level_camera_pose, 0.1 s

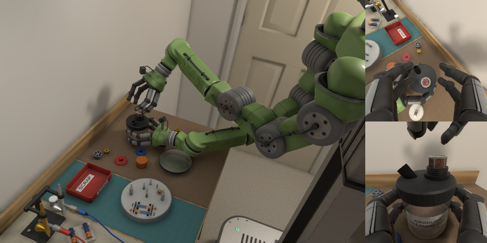R -95 777 946, -92 12 38, 38 0 93, 73, tips 18 -44 146, 18 45 147, -18 46 146, -18 -45 146. L -93 660 952, -53 78 -33, -54 -1 84, 52, tips 18 34 146, 18 -34 147, -18 -34 147, -18 34 147. Base. Camera 828, 7 60 80, 99 -12 0
R476694487408512538538500593073t500500500i500500500m500500500r500500500 L477665488447578467446499584052t500500500i500500500m500500500r500500500 B500500500

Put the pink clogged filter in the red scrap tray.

R476694487408512538538500593058t500530494i500454487m500454488r500545486 L477665489448578467446500584052t500501500r500500499
